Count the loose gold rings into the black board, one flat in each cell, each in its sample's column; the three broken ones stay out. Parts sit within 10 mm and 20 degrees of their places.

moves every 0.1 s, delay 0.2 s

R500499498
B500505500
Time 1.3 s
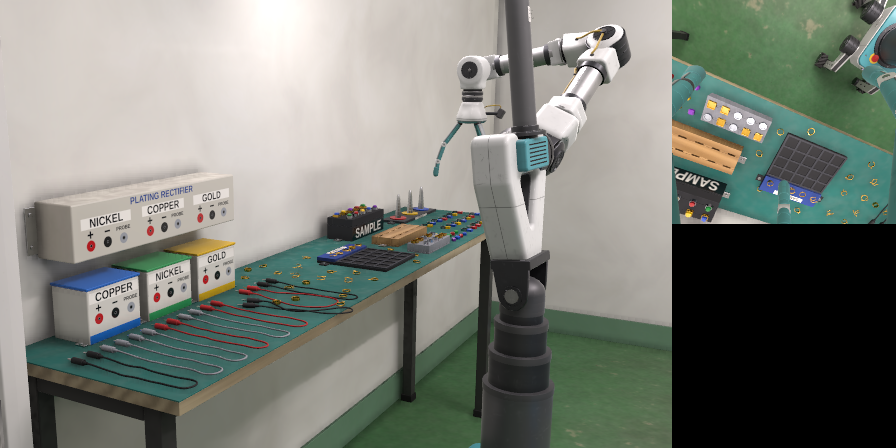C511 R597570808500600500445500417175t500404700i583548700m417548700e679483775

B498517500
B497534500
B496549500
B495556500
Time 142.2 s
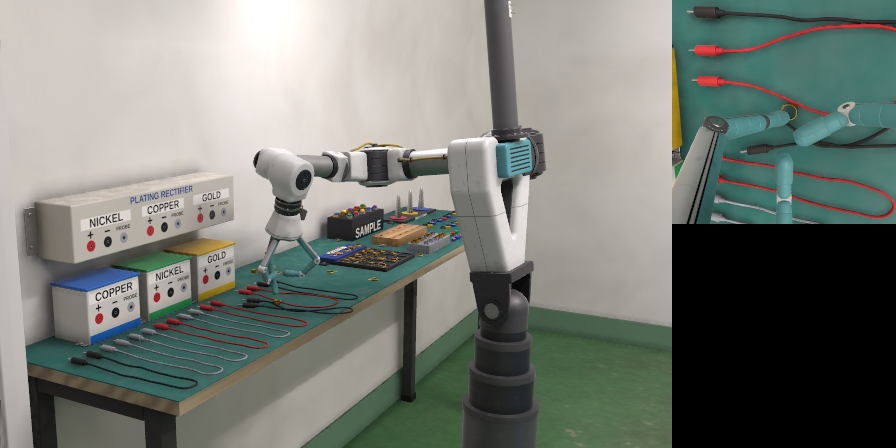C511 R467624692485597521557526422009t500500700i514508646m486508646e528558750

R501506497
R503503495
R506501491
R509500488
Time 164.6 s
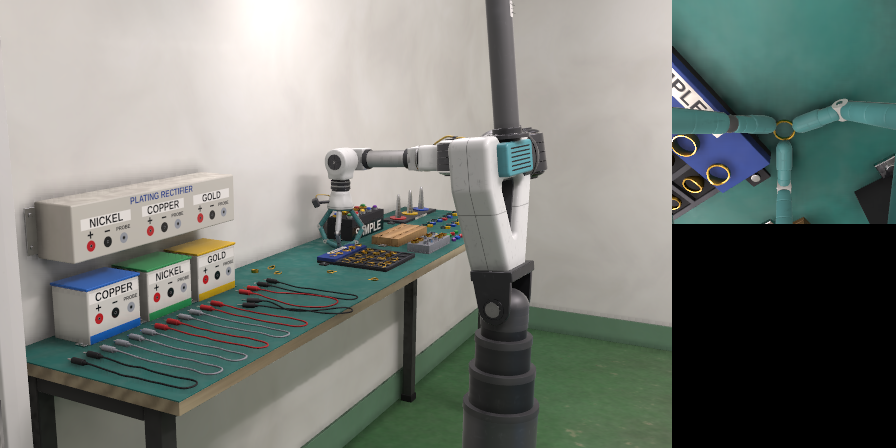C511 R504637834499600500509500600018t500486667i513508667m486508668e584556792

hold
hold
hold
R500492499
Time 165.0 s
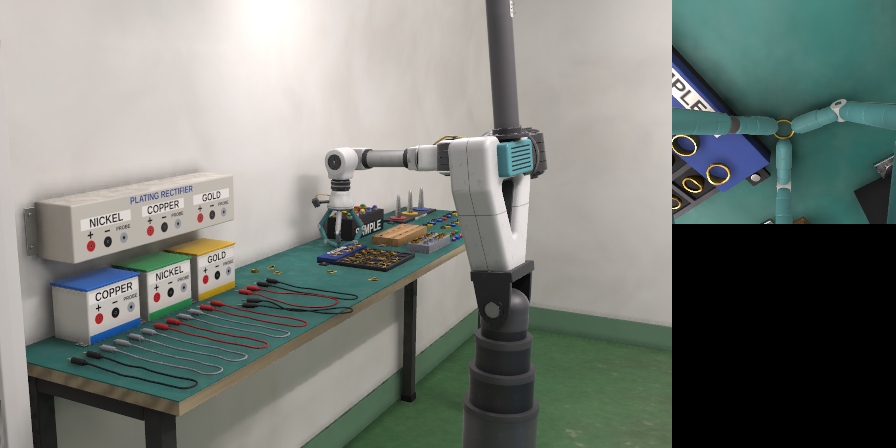C511 R504637834499600500509500600015t500487666i513507667m488507667e584556792

R501484497
R507475486
R515470472
R525474452
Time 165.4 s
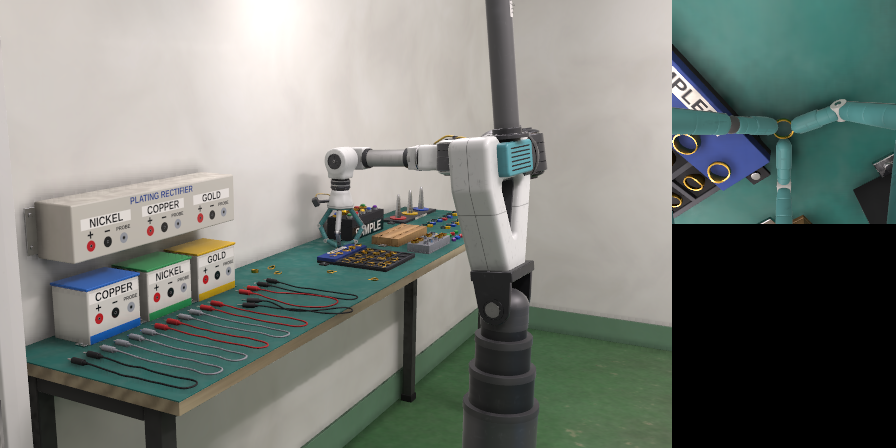C511 R504636834499600500509500600015t500487666i513507667m488507667e584556792

R533482436
R539491424
R541496419
R541499420e547498501
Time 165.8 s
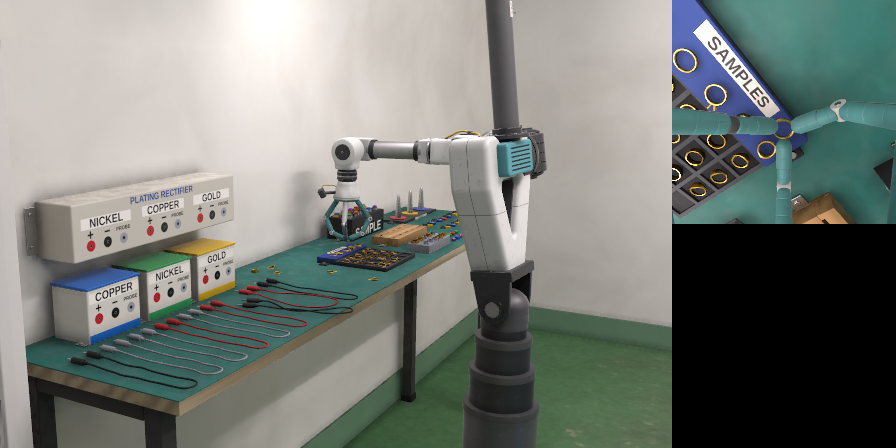C511 R510628823499600501509499600015t500487666i513507667m488507667e597553795

R539502424
R532508437
R524514451
R515518470
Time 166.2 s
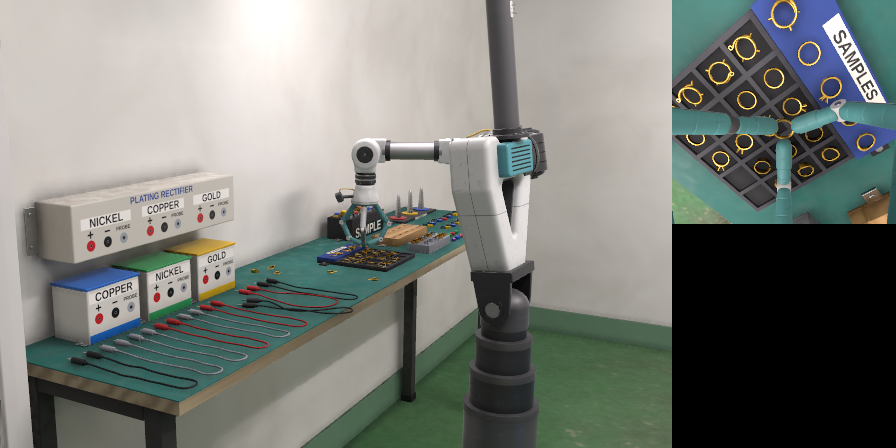C511 R522627801499600502509498600015t500487666i513507667m488507667e613552796

R507517485i498499499m501499499
R503512494t500501500i499500500m501500500
Rt500499500i501500500m499500500
Rt500498500i501501500m499501500
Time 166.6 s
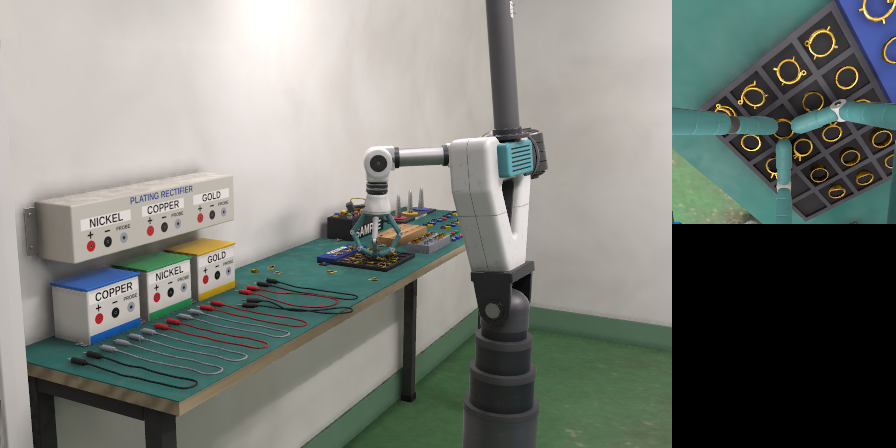C511 R530632786499600501509499600015t500487666i513507667m488507667e618553795

Rt500497500i502501500m498501500
Rt500496500i503502500m496502500
Rt500496501
hold
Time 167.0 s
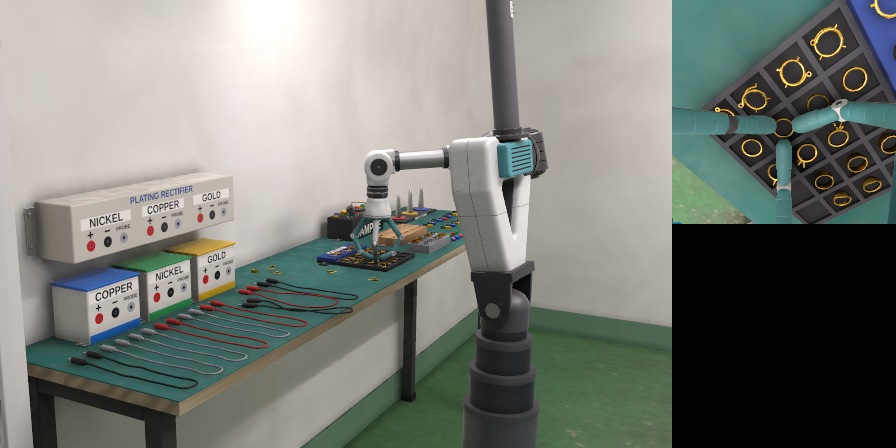C511 R530634786499600500509500600018t500485666i514508667m487508667e618554795

hold
hold
R497491498t500498501
R491485497500498500500
R474482495501494500500
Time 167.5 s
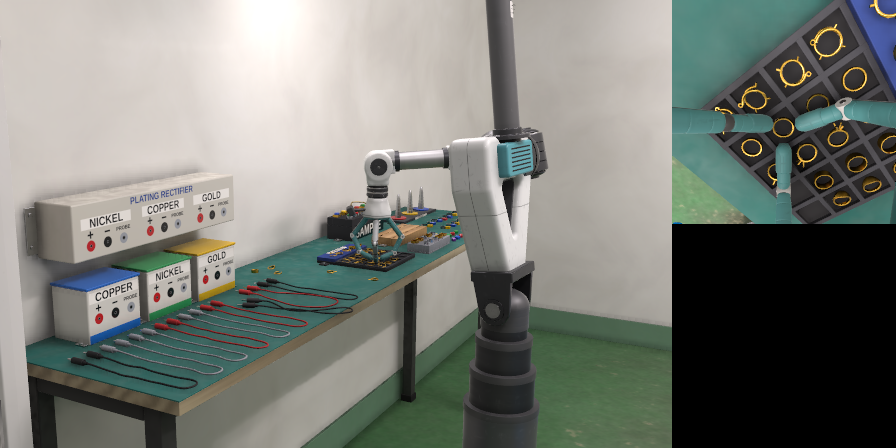C511 R530634786499600500509500600024t500482667i516509667m483509667e618554795

R455484492501489499500
R436489489502483499500i501500501
R425493487502478499500t500501500m500500501
R421496486503473499500e420500489
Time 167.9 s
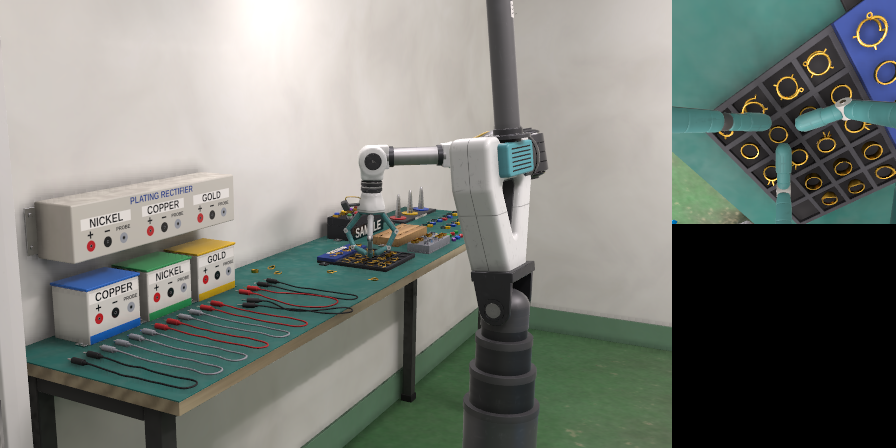C511 R524630785499600501504500600026t500480668i516509667m483509667e612554795

R420497486503471499500
R420498486503470498500
R420498486503470498500
R423499486502472498500
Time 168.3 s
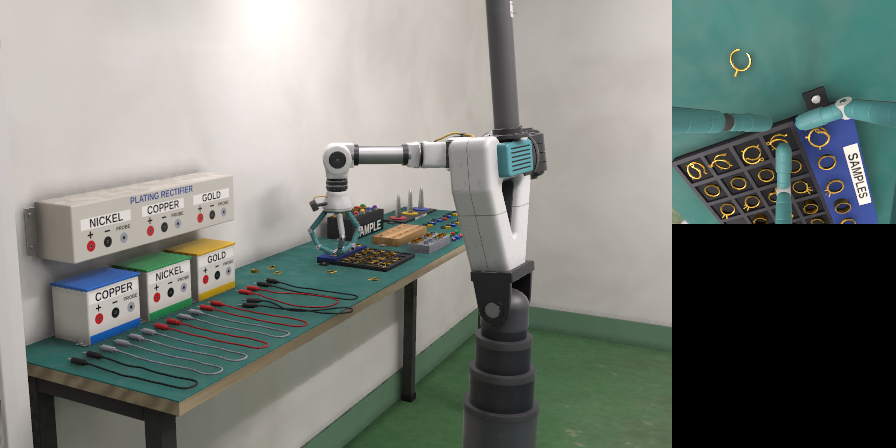C511 R499629781501600502478498597026t500481668i517509668m483509668e587554793

R427499487502475499500
R436499488502480500500
R446500490502485500500
R459501493501490500500
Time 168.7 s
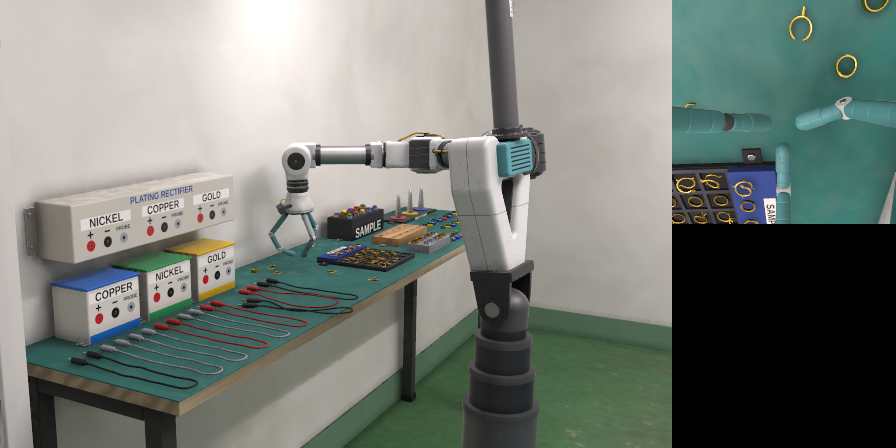C511 R474629777503600505449497586026t500481668i517509668m483509668e561553783

R471501495501494500500
R483500497501497501500
hold
hold
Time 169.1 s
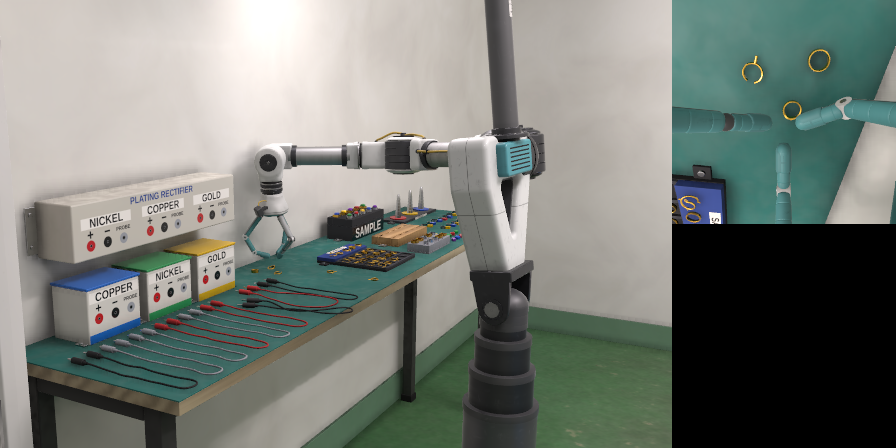C511 R459629775503600506437497578026t500481668i517509668m483509668e546553772

hold
hold
R501505498
R501511498501500501500
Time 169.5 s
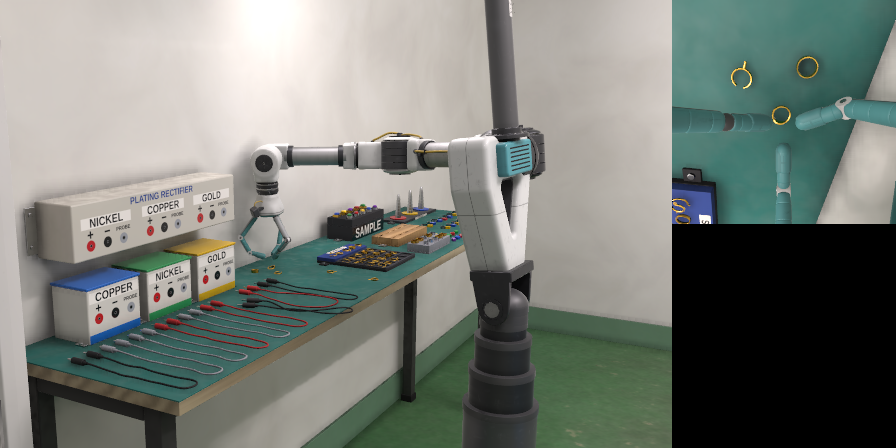C511 R457629775502600507436496577026t500481668i517509668m483509668e545552771

R501516498502500501500
R501516499
R500513499
R500510498
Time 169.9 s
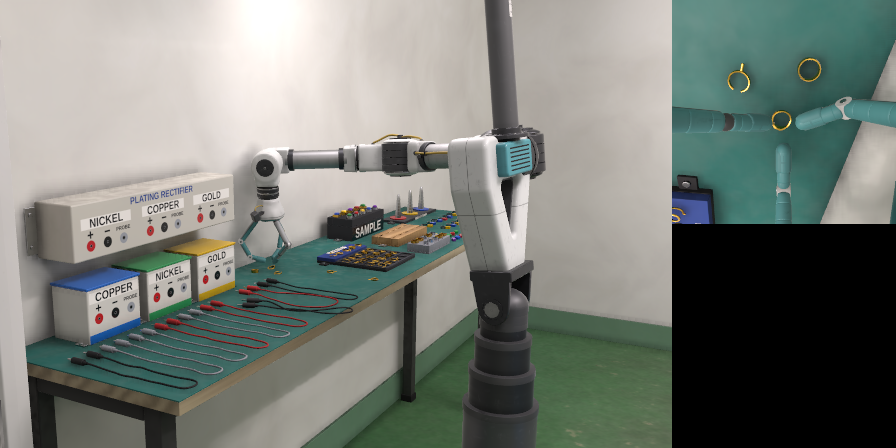C511 R457633775501600508436495577026t500481668i517509668m483509668e545554771

R500506498
R500504498
R501501499
hold
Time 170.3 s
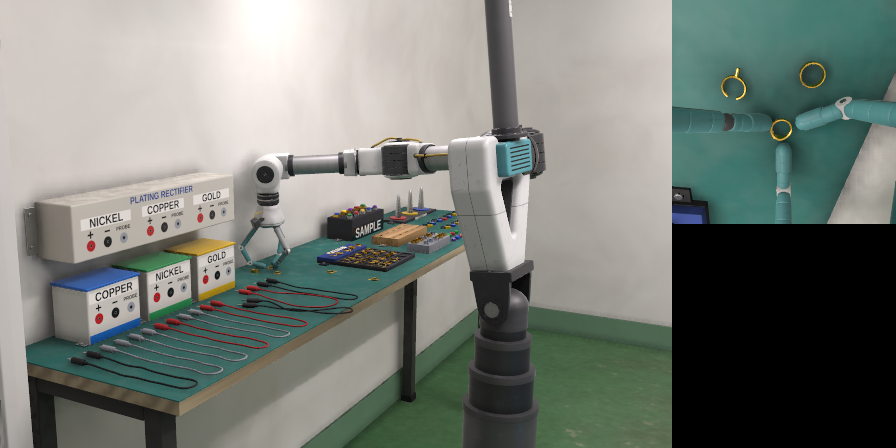C511 R457637775501600508436494577026t500481668i517509668m483509668e545556771

Rt500503500i497499500m503499500
Rt500505500i495498500m505498500
Ri495498500m505497500
Rt500501500i498499499m502499499
Rt500502498i497498497m503498497
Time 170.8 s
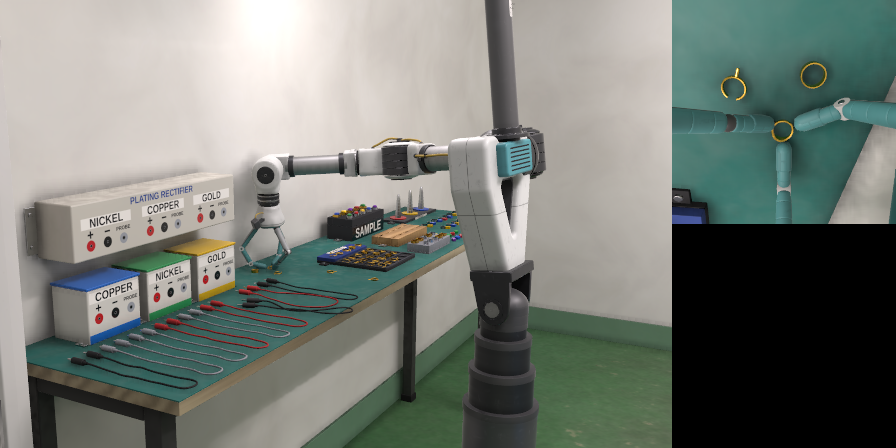C511 R457637775501600508436494577020t500484667i514508668m486508668e545556771

hold
Rt500502499i497498499m503498498
Rm503498499
hold
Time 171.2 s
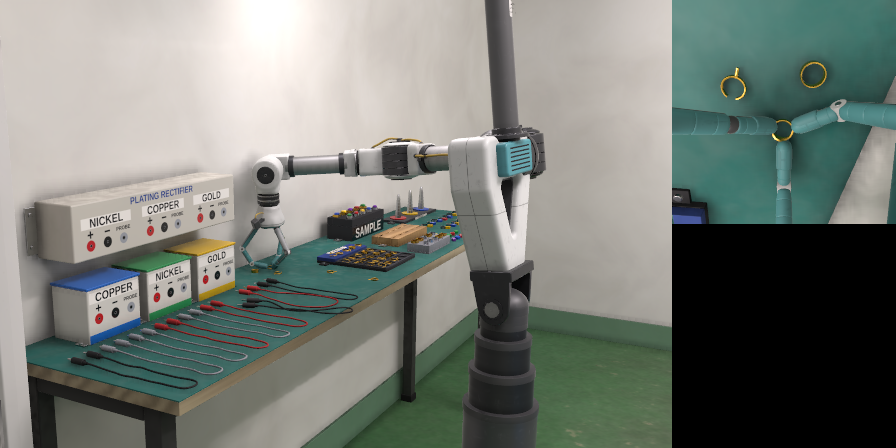C511 R457637775501600508436494577016t500486666i513507666m487507667e545556771

hold
R500492499t500502500m504498499
R502484499i496498498m504498498
R514475503i497498498
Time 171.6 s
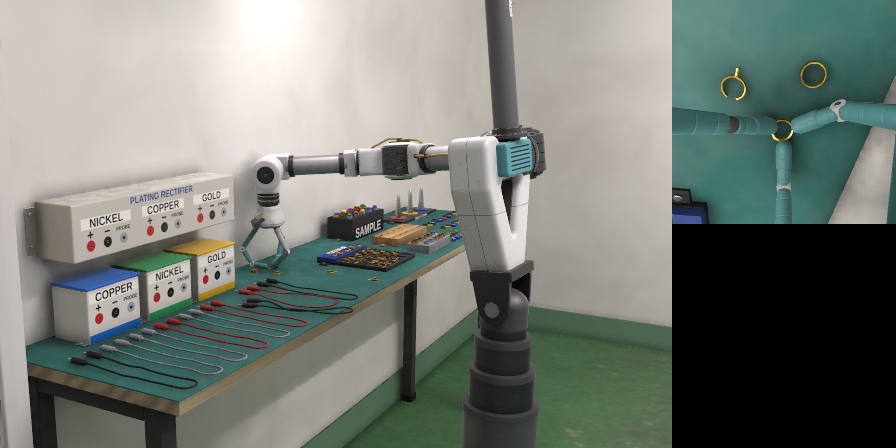C511 R457637775501600508436494577016t500486666i512507667m487507667e545556771

R530471508i498499499m502499499
R553476516
R570483522499500499500
R582491526
